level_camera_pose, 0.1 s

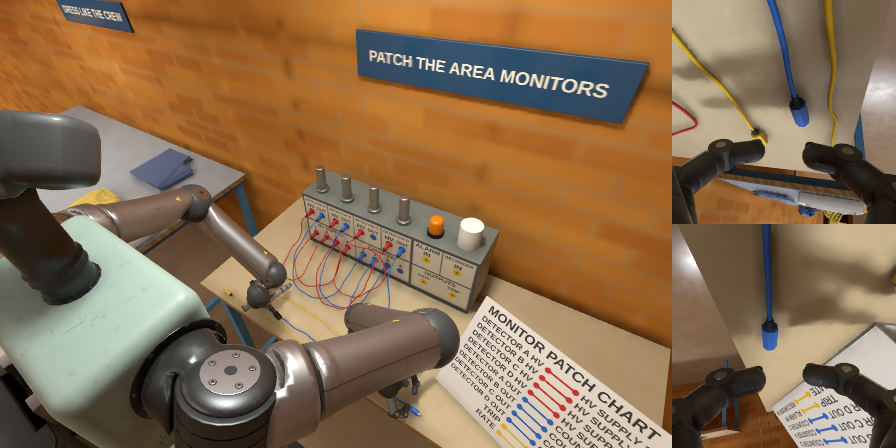R 112 1025 404, 54 81 -20, 51 -13 85, 26, tips 0 -23 129, 23 103 129, 0 21 131, -23 102 129. L -351 1025 764, -27 81 52, -80 12 -59, 27, tips 0 23 129, 23 -101 130, 0 -22 130, -23 -103 129. Base. Camera 1071, -6 68 73, 100 9 0
R528756351554581480551487585026t500500500i500500500m500500500r500500500 L412756441473581552420512441027t500500500i500500500m500500500r500500500 B500500500

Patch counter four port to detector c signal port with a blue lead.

R528758351554581479553487584027i500501499m500499500r500501499 L412757441472581551419509442027i500498499
